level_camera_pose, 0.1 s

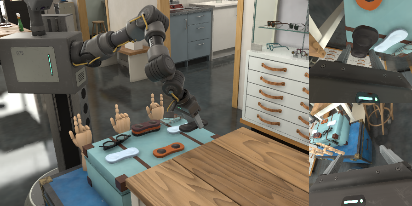R -699 478 1046, 69 62 -37, -62 25 -74, 110. L 134 539 1095, 40 88 26, -56 1 83, 55. Camera 789, -2 38 92, 100 5 0
R325619512569562463438525426110 L533635524540588526444501583055

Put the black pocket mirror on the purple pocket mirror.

L521633530540588525446500584034
